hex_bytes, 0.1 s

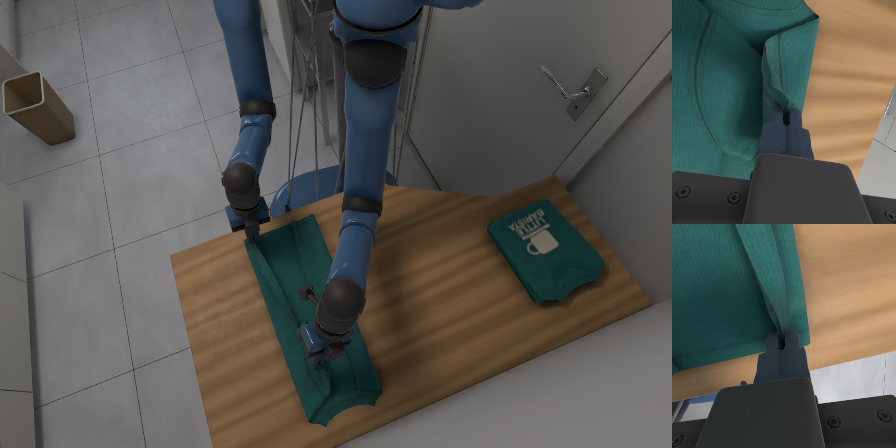R -257 952 426, -9 98 -16, -92 -15 -37, 4. L -79 895 114, -29 90 -33, -85 -39 -34, 4. Base. Camera 987, -4 90 43, 100 4 0

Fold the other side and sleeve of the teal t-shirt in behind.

800800800800800800FFF8048B67FA85282781CFFF800800800
